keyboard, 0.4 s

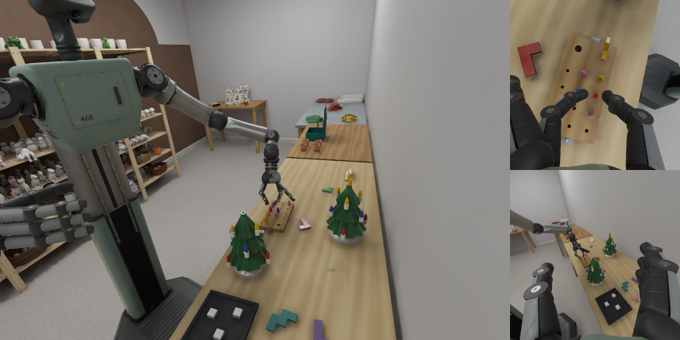R -338 195 352, 72 11 69, 69 3 -73, 126, tips 0 -75 145, 23 74 147, 0 74 147, -23 74 147. L 21 614 954, -9 84 -53, -99 0 17, 20, tips 0 20 145, 23 -103 129, 0 -18 147, -23 -103 129. Base. Camera 688, -4 42 91, 100 9 0

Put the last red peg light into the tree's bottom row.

L> a1 f4 s1
